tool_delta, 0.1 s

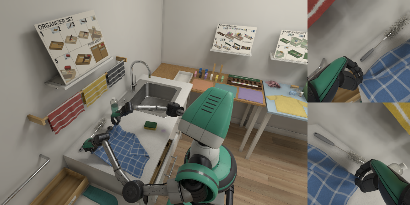R -276 939 1004, -8 100 4, -91 -9 42, 0, tips 16 43 122, 23 56 124, 6 54 124, -10 43 56, -22 42 51. L -384 941 755, -8 100 3, 91 8 -41, 0, tips 16 -43 122, 23 -55 124, 6 -53 123, -11 -43 56, -22 -42 51. Base. Camera 1164, 1 59 81, 100 -1 0

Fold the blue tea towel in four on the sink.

R500499489499501499500t500509497i499494498m500495498r500500500l500500500 L500502490501500499500t501490496i499506498m500503498r500500500l500500500
